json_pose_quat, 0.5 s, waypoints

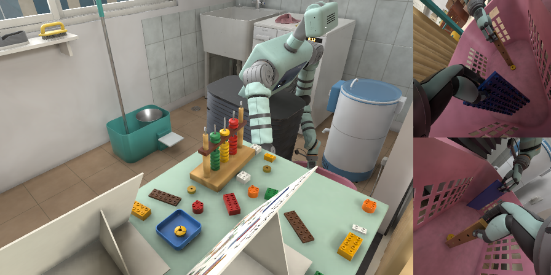R 389 -181 210, -1 12 -99, -9 99 12, 6, tips 13 28 104, 17 47 104, 2 46 104. L 369 45 250, 0 1 -100, -64 77 0, 1, tips 11 -32 104, 20 -45 106, 2 -45 105. Base. Camera 803 -1154 1320, -60 58 -55, 71 70 -3
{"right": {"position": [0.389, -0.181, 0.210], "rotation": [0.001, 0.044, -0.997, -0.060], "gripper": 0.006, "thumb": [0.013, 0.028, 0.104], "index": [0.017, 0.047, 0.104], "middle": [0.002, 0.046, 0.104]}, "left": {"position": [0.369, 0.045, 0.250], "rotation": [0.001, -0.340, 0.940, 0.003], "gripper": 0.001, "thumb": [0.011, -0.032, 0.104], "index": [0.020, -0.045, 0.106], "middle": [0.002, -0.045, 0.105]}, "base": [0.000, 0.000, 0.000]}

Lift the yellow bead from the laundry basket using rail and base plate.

{"right": {"position": [0.387, -0.160, 0.210], "gripper": 0.000, "thumb": [0.014, 0.056, 0.091], "index": [0.016, 0.032, 0.097], "middle": [0.004, 0.035, 0.098]}, "left": {"rotation": [0.001, -0.340, 0.940, 0.002], "gripper": 0.000, "thumb": [0.014, -0.052, 0.095], "index": [0.018, -0.037, 0.101], "middle": [0.004, -0.035, 0.100]}}
